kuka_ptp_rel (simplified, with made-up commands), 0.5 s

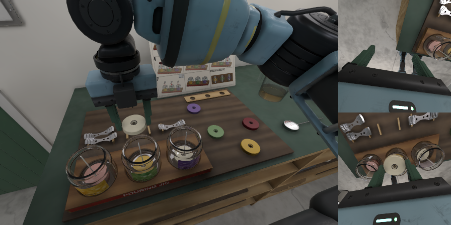R joints 136 14 -82 96 106 -100 84, 449 -6 171, 0 0 -100, 0 -100 0, 55. L joints 139 63 -79 119 -69 110 -120, 405 303 192, 0 1 -100, -1 -100 -1, 98. Torso joints 357. Base. Head -16 42. Camera 211 -23 404, 71 -20 -68, -28 -96 0

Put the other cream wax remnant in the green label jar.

R: PTP_REL {A1 0.02, A2 0.78, A3 0.76, A4 5.06, A5 0.98, A6 0.52, A7 4.38}
R: GRIP(42.4)
L: PTP_REL {A1 -0.05, A2 0.06, A3 -0.01, A4 0.02, A5 -0.03, A6 -0.03, A7 -0.05}
